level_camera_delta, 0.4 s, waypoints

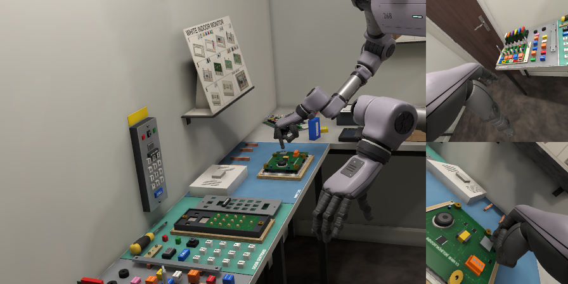R 199 636 1866, -17 99 4, -96 -17 22, 0, tips 21 44 81, 20 47 124, 5 44 74, -11 40 67, -27 37 60. L 204 483 909, 0 100 0, 93 0 36, 96, tips 15 12 123, 26 -105 124, 5 -106 125, -16 -106 122, -40 -102 103. Base. Camera 706, -3 30 95, 99 11 0

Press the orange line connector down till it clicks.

R500497499500500500500t500500500i500500500m500500500r500500501l500500500 L500500500 B500500500
